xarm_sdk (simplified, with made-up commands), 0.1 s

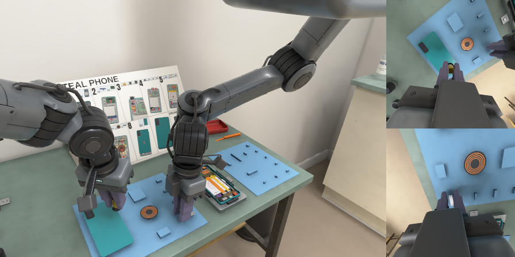R 176 113 28, 0 8 -100, 100 -1 0, 17. L 226 256 101, 18 -18 -97, -71 -70 0, 14. Base. Camera -221 378 521, 71 -52 -47, -57 -82 4
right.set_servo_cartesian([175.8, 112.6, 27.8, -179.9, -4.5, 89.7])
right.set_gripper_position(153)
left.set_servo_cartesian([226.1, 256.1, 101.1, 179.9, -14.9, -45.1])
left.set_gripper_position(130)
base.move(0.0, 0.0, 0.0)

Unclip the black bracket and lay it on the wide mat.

right.set_servo_cartesian([191.0, 88.4, 46.1, -180.0, -5.9, 89.7])
left.set_servo_cartesian([226.5, 256.1, 101.1, 179.9, -14.9, -45.1])
left.set_gripper_position(0)
